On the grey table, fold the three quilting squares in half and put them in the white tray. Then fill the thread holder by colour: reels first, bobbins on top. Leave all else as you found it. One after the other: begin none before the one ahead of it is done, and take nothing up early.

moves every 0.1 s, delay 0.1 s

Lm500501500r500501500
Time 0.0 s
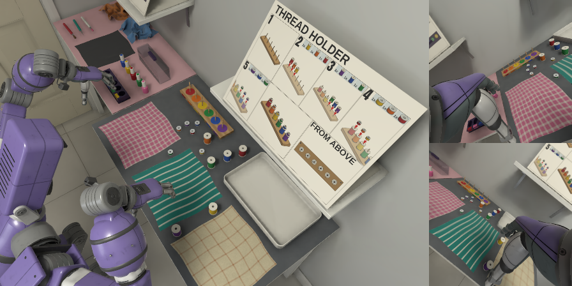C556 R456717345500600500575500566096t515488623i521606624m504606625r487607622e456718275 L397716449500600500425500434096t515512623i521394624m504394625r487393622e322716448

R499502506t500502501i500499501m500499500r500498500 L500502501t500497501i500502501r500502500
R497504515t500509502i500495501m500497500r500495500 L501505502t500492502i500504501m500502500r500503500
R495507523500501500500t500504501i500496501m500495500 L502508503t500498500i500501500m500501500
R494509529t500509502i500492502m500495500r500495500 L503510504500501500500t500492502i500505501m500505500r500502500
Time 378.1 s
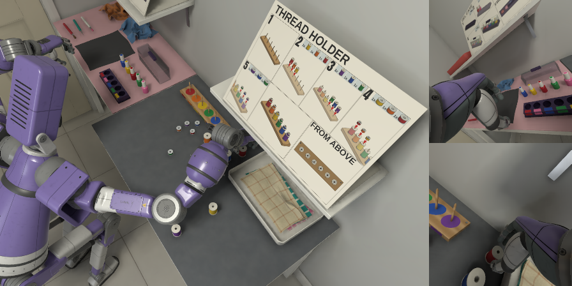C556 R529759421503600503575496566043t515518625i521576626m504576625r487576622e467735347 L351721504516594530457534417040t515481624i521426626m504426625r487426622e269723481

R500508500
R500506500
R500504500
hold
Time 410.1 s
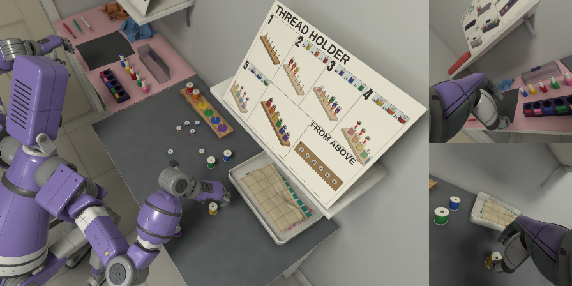C556 R500753363503600501598496517044t515517624i521576625m504576626r487576622e440743303 L351721504516594530457534417040t515481624i521426626m504426625r487426622e269724481

R502505494
hold
hold
hold
R500502501
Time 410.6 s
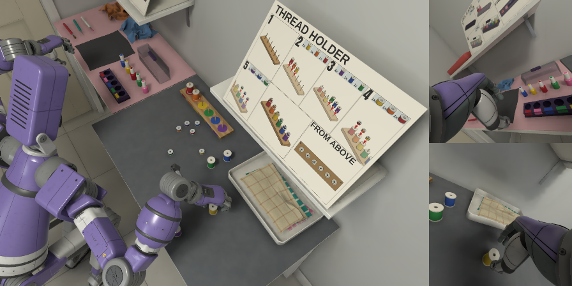C556 R501754361503600501599496516044t515517624i521576625m504576626r487576622e438743301 L351721504516594530457534417040t515481624i521426626m504426625r487426622e269723481

R500505500
R500508500
R500509499e498505499
R500510499
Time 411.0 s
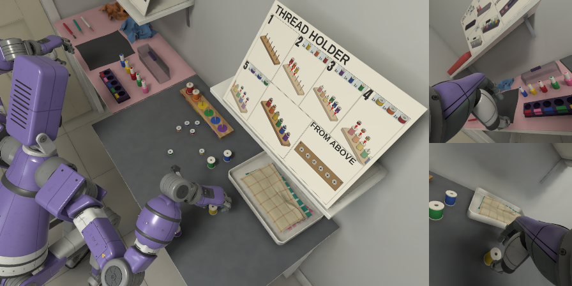C556 R501757361503600501599497516044t515517624i521576625m504576626r487576622e437743301 L351721504516594530457534417040t515481624i521426626m504426625r487426622e269723481

R501510499
R500510500
R500509500
R500506500
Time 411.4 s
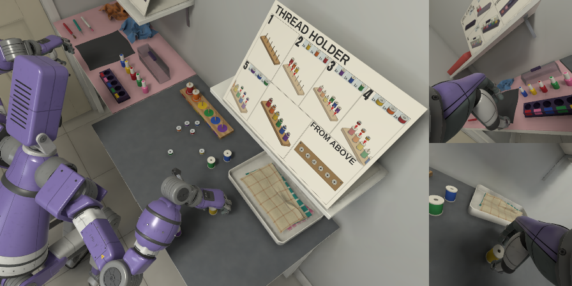C556 R501761361503600501599496516044t515517624i521576625m504576626r487576622e436745300 L351721504516594530457534417040t515481624i521426626m504426625r487426622e269723481

R501503499
R500502500
R500501500
hold
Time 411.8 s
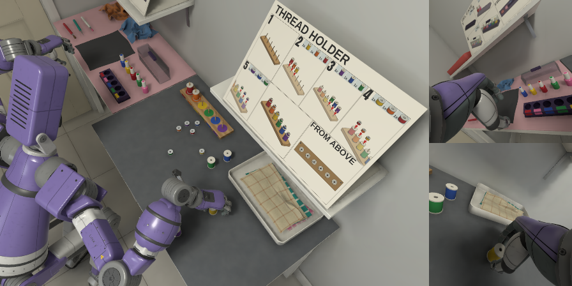C556 R501763361503600501599496516044t515517624i521576625m504576626r487576622e435745299 L351721504516594530457534417040t515481624i521426626m504426625r487426622e269723481

Rt500503500i500497500m500497500r500497500
Rt500505500i500495500m500494500r500495500
Rt500505500i500495500r500495500
Rt500505500i500495500m500494500r500495500
Rt500504500i500495500m500494500r500494500
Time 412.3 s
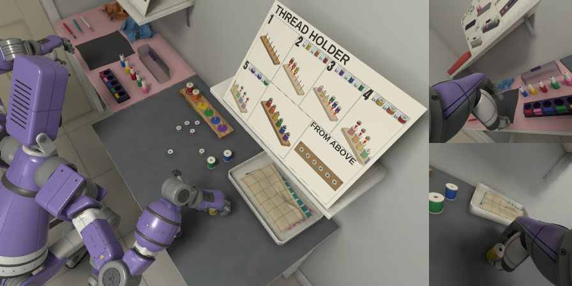C556 R501762360503600501599496516034t515522624i521571625m504571626r487571622e435745299 L351721504516594530457534417040t515481624i521426626m504426625r487426622e269723481

Rt500504500i500495500m500494500r500494500
Rt500505500i500494500m500494500r500494500
Rt500505500i500494500m500494500r500494500
Rt500500499i501500500m500494500r500494500
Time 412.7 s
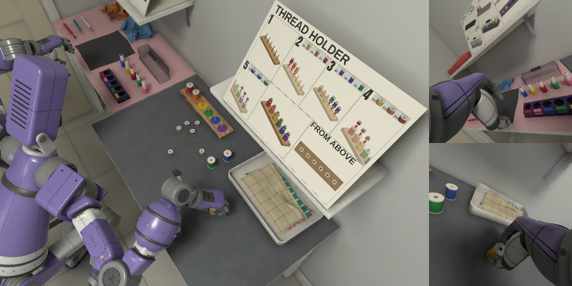C556 R501762360504600501599496516024t515525625i521566626m504563626r487564622e435745299 L351721504516594530457534417040t515481624i521426626m504426625r487426622e269723481

Rt500506499i500497499m500499499
Rt501511497i500495498
hold
Rt500510498i500494499m500497499r500499500
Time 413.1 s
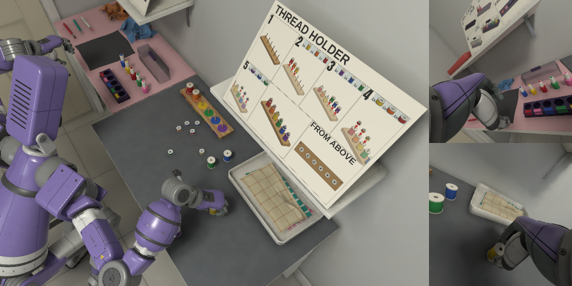C556 R501762361503600501599496516023t516527624i521565626m504563626r487559622e435745299 L351721504516594530457534417040t515481624i521426626m504426625r487426622e269723481

Ri500493498
hold
hold
R500498500
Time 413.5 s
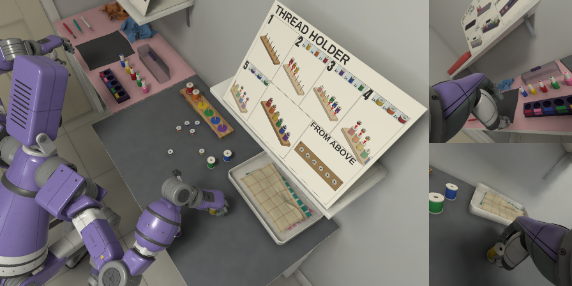C556 R501762360503600501599496516022t515527624i521565625m504563626r487558622e435745299 L351721504516594530457534417040t515481624i521426626m504426625r487426622e269723481

R500495500
R500492500
R500490500
R499487502
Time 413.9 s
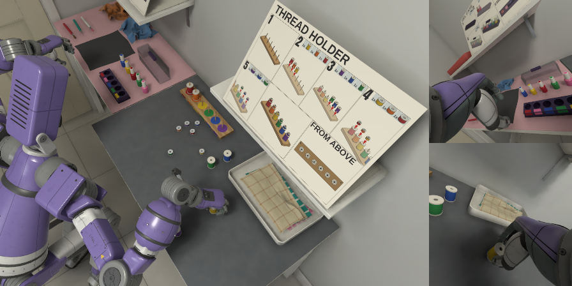C556 R501760360504600501599496516022t515527625i521565625m504563626r487558622e436744300 L351721504516594530457534417040t515481624i521426626m504426625r487426622e269723481

R499484505
R498482509500499500500e512497509
R498481511500498500500e514497511
R497482514500498500500e512493509
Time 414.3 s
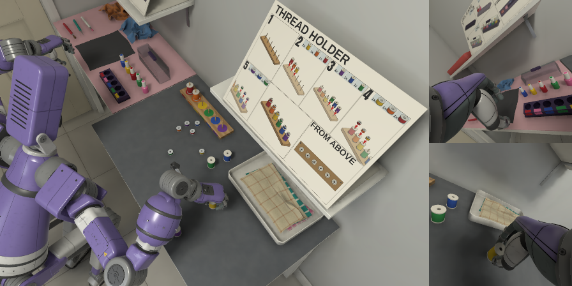C556 R500753363504600501598496517022t515527625i521565625m504563626r487558622e439743302 L351721504516594530457534417040t515481624i521426626m504426625r487426622e269724481

R497484516500498500500e511489509
R496488519500497500500
R496491523500496500500
R495492528500496500500
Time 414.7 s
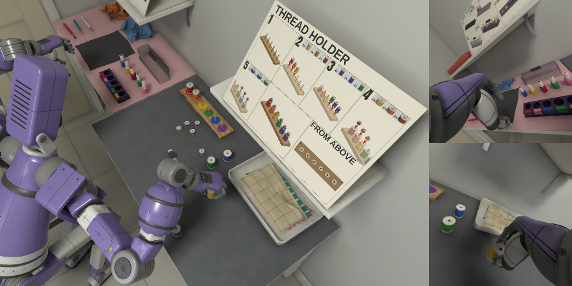C556 R499747370504600501598496521022t515527625i521565625m504563626r487558622e444740307 L351721504516594530457534417040t515481624i521426626m504426625r487426622e269724481

R494493532500495500500
R494494537500494500500
R493494541500493500500
R493495543500492500500
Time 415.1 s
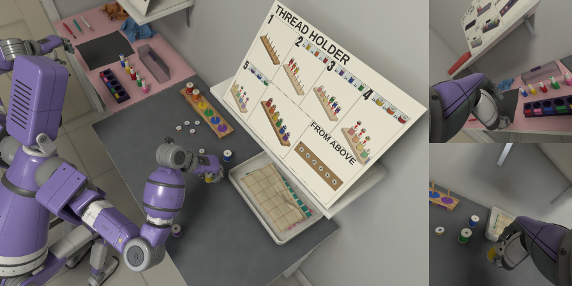C556 R496744385504600501596496528022t515527625i521565625m504563626r487558622e452737315 L351721504516594531457534417040t515481624i521426626m504426625r487426622e269724481

R493495544500492500500
R494495545500493500500
R494496546500493500500
R494497545501493500500e515494535
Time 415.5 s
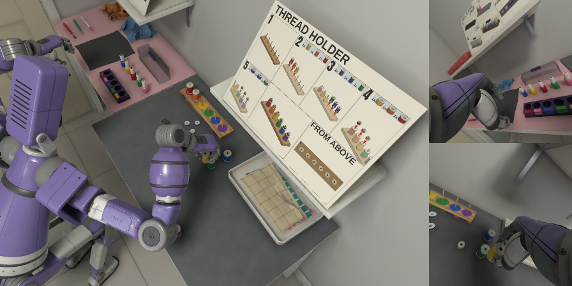C556 R493742404503600501592497539022t515527625i521565625m504563626r487558622e461735328 L351721504516594531457534417040t515481624i521426626m504426625r487426622e269724481

R493497545501493500500e512492533 Le500499499
R494497543500494500500e510492533
R495497543500494499500
R496498543500494499500
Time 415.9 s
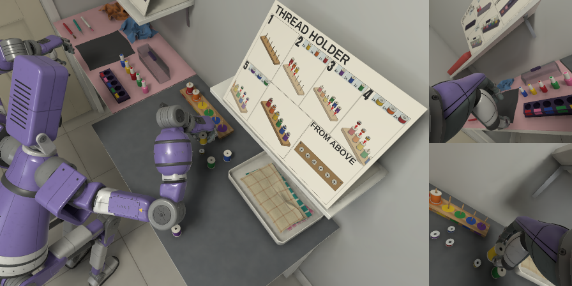C556 R491740422503600501588497547022t515527625i521565625m504563626r487558622e466732343 L351721504516594530457534417040t515481624i521426626m504426625r487426622e269723481

R495498545501494500500
R495498545501494500500
R496498545500494500500
R496499544500495500500
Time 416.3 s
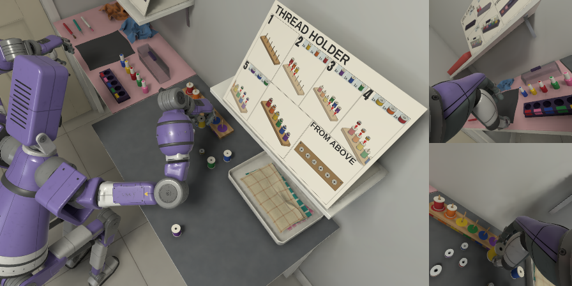C556 R489740441503600502583497555022t515527625i521565625m504563626r487558622e468730359 L351721504516594531457534417040t515481624i521426626m504426625r487426622e269723481

R497499542501495500500
R498499539501496499500t501511497m500496498
R499499536500496499500t501513497i499492498
R499500533500496500500
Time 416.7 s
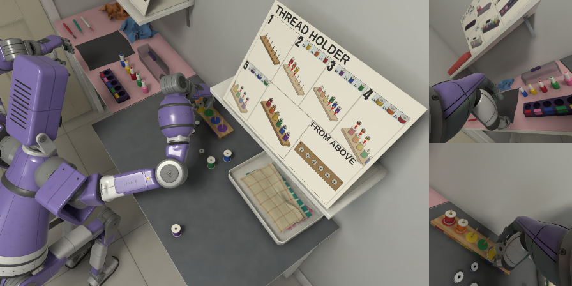C556 R488739459503600502580497560022t515527624i521565625m504562625r487558622e467728375 L351721504516594531457534417040t515481624i521426626m504426625r487426622e269723481

R500501531501497500500t501511498i499493499
R501501529501497499500t500509498
R502501526
R502502523500498500500i500493498m501497499
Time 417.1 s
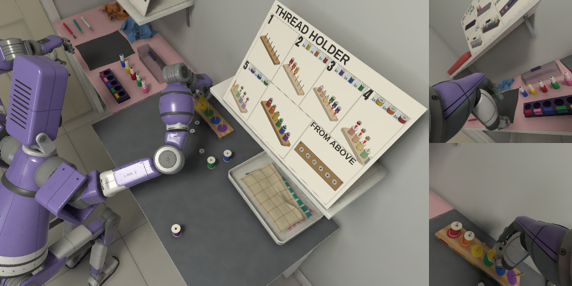C556 R488739472503600502576497564022t515527625i521565626m504562625r487558622e465727387 L351721504516594531457534417040t515481624i521426626m504426625r487426622e269723481

R501502519i500494498
R501502514
R501502510
R501502507
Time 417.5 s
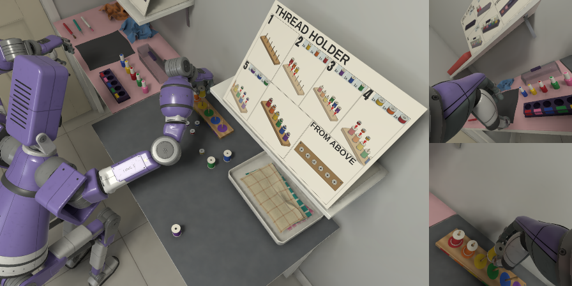C556 R488740479502600502576497565022t515527625i521565626m504562625r487558622e462726394 L351721504516594530457534417040t515481624i521426626m504426625r487426622e269723481

R500502505
hold
hold
R500500500
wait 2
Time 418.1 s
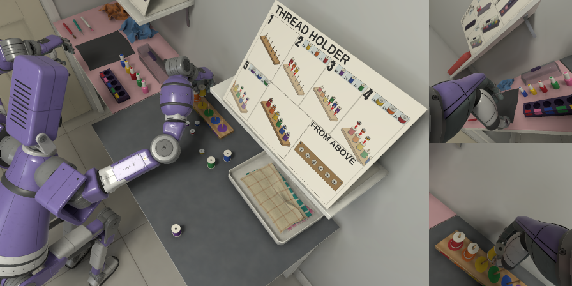C556 R488741481503600502576497565022t515527625i521565626m504562625r487558622e461726396 L351721504516594530457534417040t515481624i521426626m504426625r487426622e269723481

R500501499501499500500
R500502499501499501500
R500502498501500501500
R499502499
R499503499
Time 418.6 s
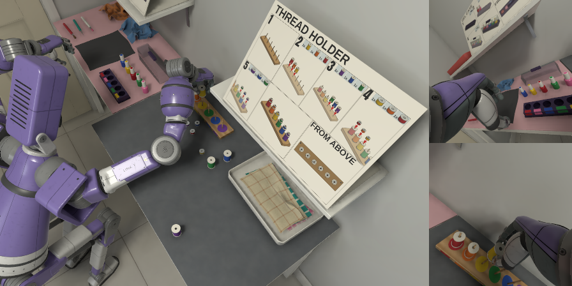C556 R488742481502600503575497566022t515527625i521565626m504562625r487558622e461726395 L351721504516594530457534417040t515481624i521426626m504426625r487426622e269723481

R500504500500500501500
R501504500
R500504500
R500504500
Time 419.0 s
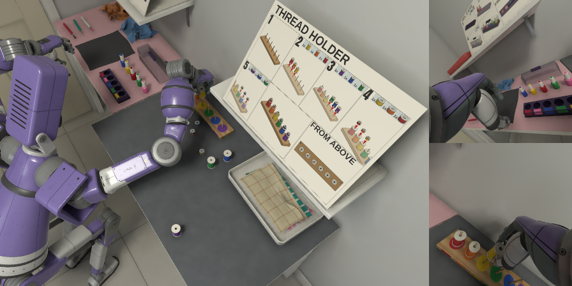C556 R488743480501600504575497566022t515527625i521565626m504562625r487558622e462727394 L351721504516594530457534417040t515481624i521426626m504426625r487426622e269723481

R500505500
R500506500
R500506500
R500505500
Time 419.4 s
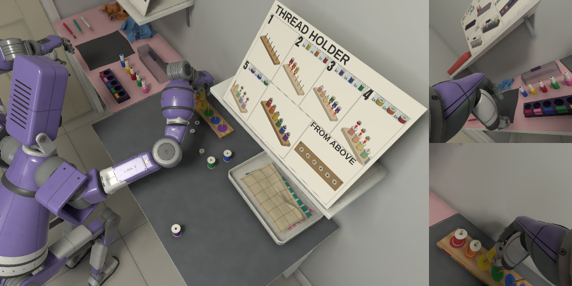C556 R488745480501600504575497566022t515527625i521565626m504562625r487558622e462728394 L351721504516594530457534417040t515481624i521426626m504426625r487426622e269723481

R500504500
hold
hold
hold
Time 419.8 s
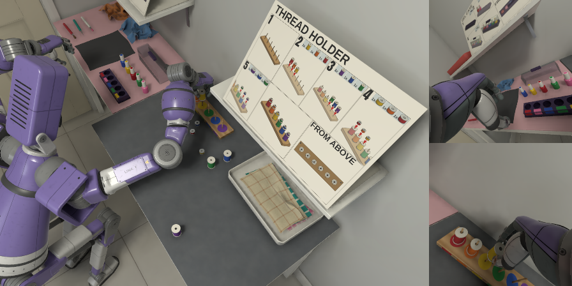C556 R488747480501600504575497566022t515527625i521565626m504562625r487558622e463729393 L351721504516594530457534417040t515481624i521426626m504426625r487426622e269723481

R500503500
R500505500
R500508500
R500509500
R500510500
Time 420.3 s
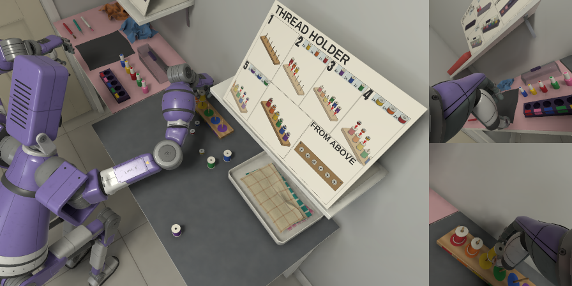C556 R488749480501600504575497566022t515527625i521565626m504562625r487558622e463730393 L351721504516594530457534417040t515481624i521426626m504426625r487426622e269723481

R500511499
R500511499
R500510500
R500510500
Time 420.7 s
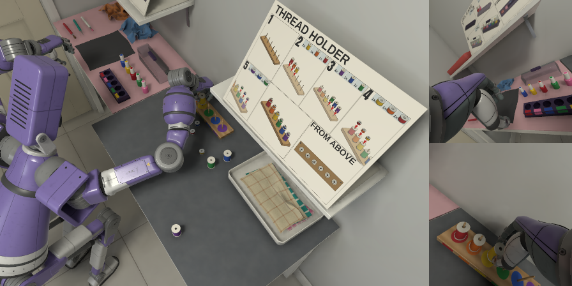C556 R488753480501600504575497566022t515527625i521565626m504562625r487558622e464733392 L351721504516594530457534417040t515481624i521426626m504426625r487426622e269723481

R500509500
R501507500
R500505500
R500504500
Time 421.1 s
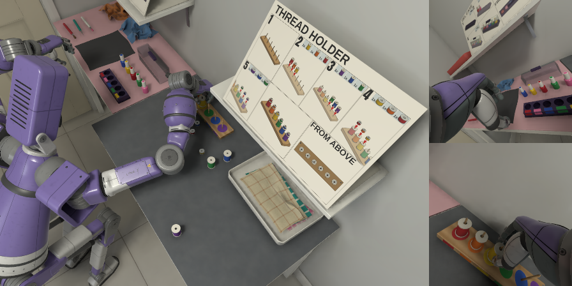C556 R488757480501600504575497566022t515527625i521565626m504562625r487558622e464734391 L351721504516594530457534417040t515481624i521426626m504426625r487426622e269723481

R500503500
hold
R500501500
hold
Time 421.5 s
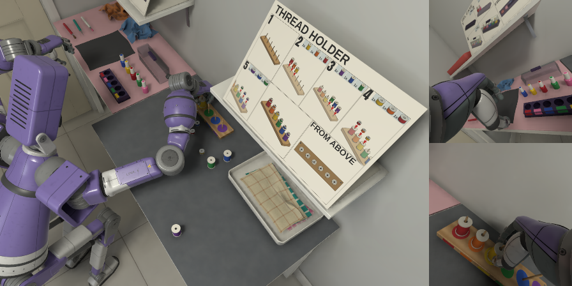C556 R488758480501600504575497566022t515527625i521565626m504562625r487558622e464735391 L351721504516594530457534417040t515481624i521426626m504426625r487426622e269723481

hold
Rt500505499i500497499m500499500
Rt500499500i500499500m500499500
Ri500501500m500501500r500501500
Rt500499500i500502500m500502500r500502500
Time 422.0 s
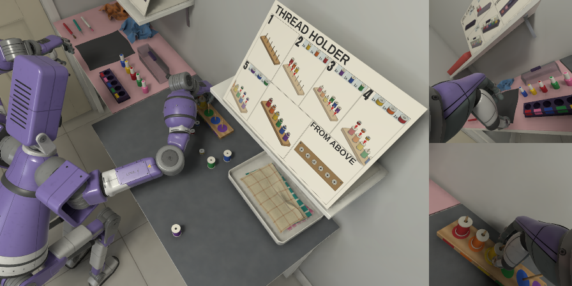C556 R488758480501600504575497566024t515525625i521566626m504563626r487558622e464735391 L351721504516594530457534417040t515481624i521426626m504426625r487426622e269723481

Rt500498500i500503500m500503500r500503500
Rt500497500i500503500m500503500r500504500
Rt500493500i500507500m500509500r500512500
Ri500507500m500510500
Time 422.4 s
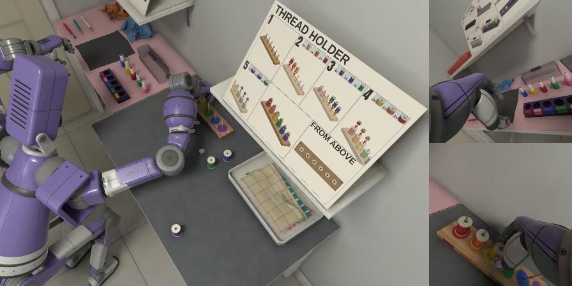C556 R488758480501600504575497566030t515523625i521569626m504566626r487562622e464735391 L351721504516594530457534417040t515481624i521426626m504426625r487426622e269723481

Rr500510500
Rt500499500r500507500
Rr500504500
hold
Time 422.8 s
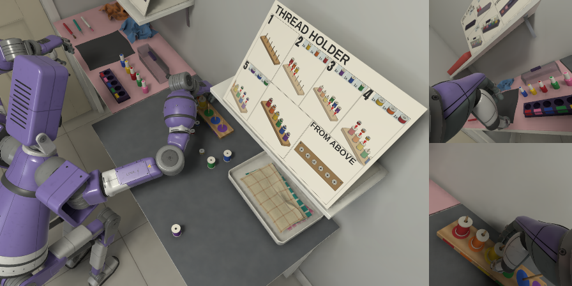C556 R488758480501600504575497566043t515518625i521576626m504576626r487575622e464735391 L351721504516594530457534417040t515481624i521426626m504426625r487426622e269723481

R500499500t500499500r500501500
R500497500
R500494500
R500492500
R500490500
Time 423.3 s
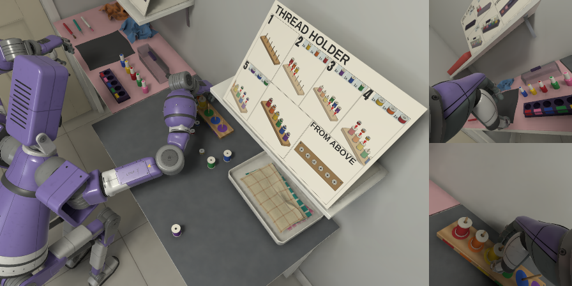C556 R488757480501600504575497566043t515517625i521576626m504576626r487576622e464735391 L351721504516594530457534417040t515481624i521426626m504426625r487426622e269723481

R500488500
R499485499
R499484499
R499484499
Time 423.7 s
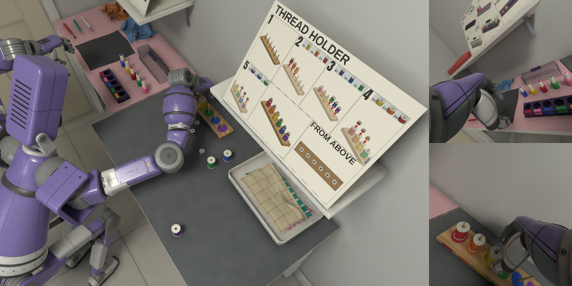C556 R488752480501600504575497566043t515517625i521576626m504576626r487576622e464732392 L351721504516594530457534417040t515481624i521426626m504426625r487426622e269723481

R499487499
R500491499
R500495499
hold
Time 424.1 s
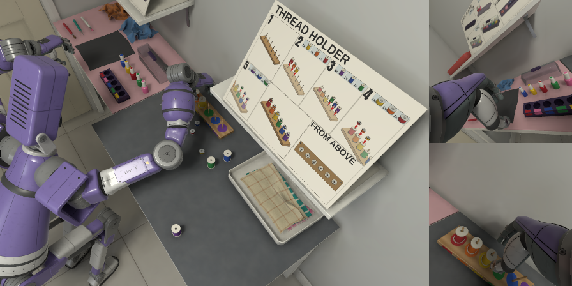C556 R488747480501600504575497566043t515517625i521576626m504576626r487576622e463729393 L351721504516594530457534417040t515481624i521426626m504426625r487426622e269723481

hold
hold
R498500495
R496499489
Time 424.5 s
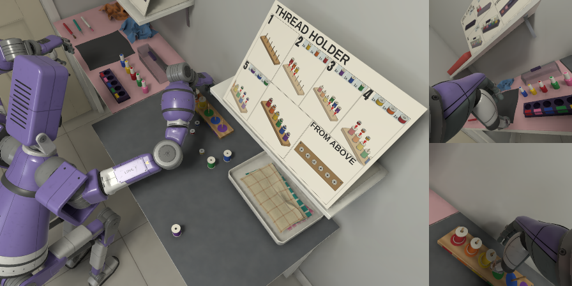C556 R488746479501600504575497566043t515517625i521576626m504576626r487576622e463729393 L351721504516594530457534417040t515481624i521426626m504426625r487426622e269723481

R496497482
R495497477e507498478
R496497473
R497498472
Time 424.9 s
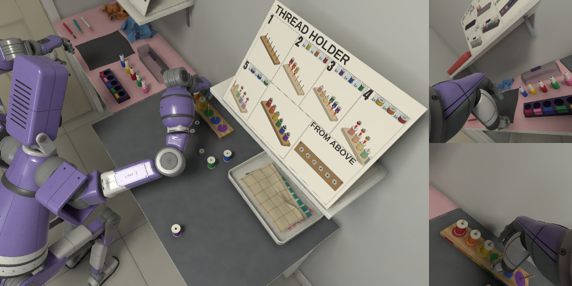C556 R486745471501600504575497566043t515517625i521576626m504576626r487576622e465729386 L351721504516594530457534417040t515481624i521426626m504426625r487426622e269723481

R499499471500501500500
R502500468
R506501464499502500500
R509502460499503500500
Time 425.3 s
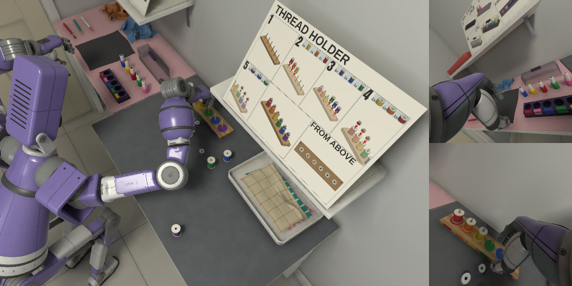C556 R486745458502600504576496565043t515517625i521576626m504576626r487576622e468731374 L351721504516594530457534417040t515481624i521426626m504426625r487426622e269723481

R510502459499504500500
R511502460499504500500
R511502461499503499500
R511503462499503500500
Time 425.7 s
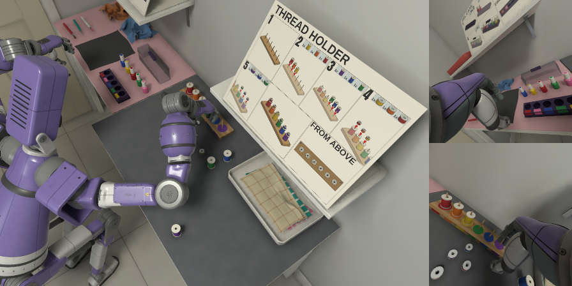C556 R490746441503600503580496560043t515517625i521576626m504576626r487576622e469733359 L351721504516594530457534417040t515481624i521426626m504426625r487426622e269723480

R509503466499503500500
R508504468499503500500
R507505469
R507506468500502500500
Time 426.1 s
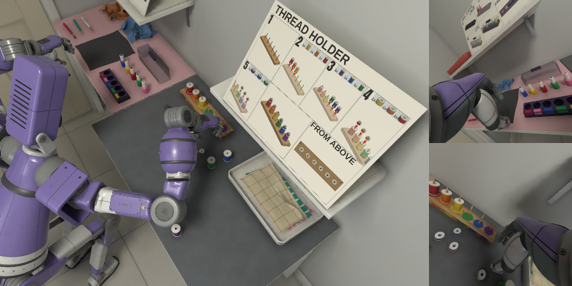C556 R494747426503600502582496557043t515517625i521576626m504576626r487576622e467734346 L351721504516594530457534417040t515481624i521426626m504426625r487426622e269723480

R506506471500502500500
R506507474500502500500
R506507478
R505507481500501501500
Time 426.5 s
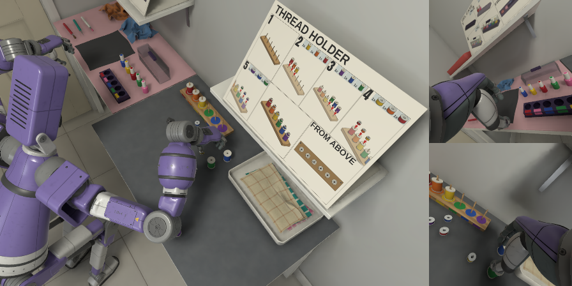C556 R497750414504600502583496555043t515517625i521576626m504576626r487576622e463736334 L351721504516594530457534417040t515481624i521426626m504426625r487426622e269723481

R503507486
R503508488
R502507492
R501505495
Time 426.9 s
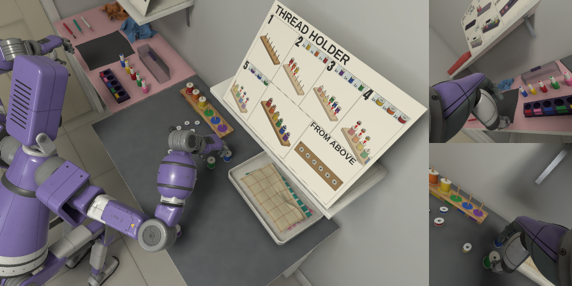C556 R498753409503600502584497555043t515517625i521576626m504576626r487576622e460736327 L351721504516594530457534417040t515481624i521426626m504426625r487426622e269723481

R501503498
R501501499
hold
hold
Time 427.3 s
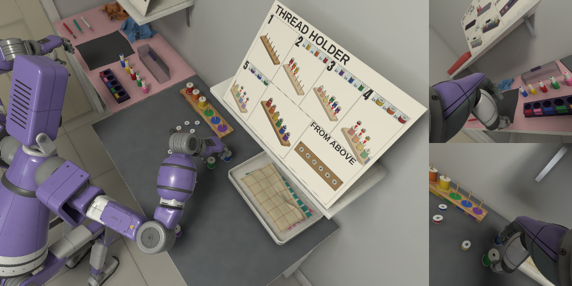C556 R499754408503600502584497555043t515517625i521576626m504576626r487576622e459736326 L351721504516594530457534417040t515481624i521426626m504426625r487426622e269723481

R500503500
R500506500
R500508500
R500509500
R500510500
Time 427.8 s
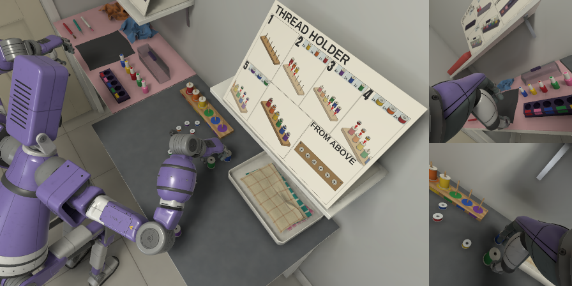C556 R499756408503600502584497555043t515517625i521576626m504576626r487576622e459736325 L351721504516594530457534417040t515481624i521426626m504426625r487426622e269723481

R500510500
R500509500
R500508500
R500506500
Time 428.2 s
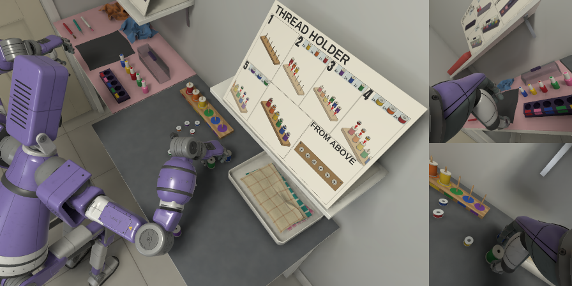C556 R499760408503600502584497555043t515517625i521576626m504576626r487576622e458737324 L351721504516594530457534417040t515481624i521426626m504426625r487426622e269723481

R500504500
hold
R500501500
Rt500504500i500496500m500496500r500497500
